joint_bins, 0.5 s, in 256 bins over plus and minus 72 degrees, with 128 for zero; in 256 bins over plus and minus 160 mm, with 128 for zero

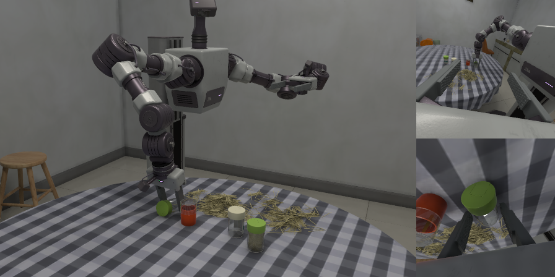R joints 18 108 -63 106 -40 22 14, 233 -524 15, 3 29 -96, -99 12 0, 57. L joints 61 43 -43 106 -55 51 -119, 415 32 328, -39 -92 -7, -92 39 -3, 104. Torso joints 649. Camera 801 -1477 546, -41 87 -27, 90 43 2

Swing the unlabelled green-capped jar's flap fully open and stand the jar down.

123 117 126 97 127 173 110 141 128 128 128 128 128 128 128 255 128
